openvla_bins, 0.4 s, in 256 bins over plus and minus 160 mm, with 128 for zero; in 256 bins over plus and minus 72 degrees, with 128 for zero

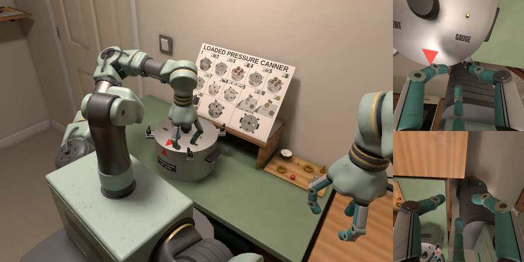R 283 173 547, -4 82 57, -90 22 -39, 59, tips 0 -38 146, 32 19 146, -32 19 146. L -47 34 929, -4 81 58, 100 1 6, 48, tips 0 32 147, 28 -16 147, -27 -16 146. Base. Camera 771, 4 -82 -57

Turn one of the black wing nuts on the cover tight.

128 128 128 128 128 128 106 128 128 128 128 128 128 128 128 128 140 138 124 128 122 123 86 128 128 128 128 128 128 128 128 128 128 128 128
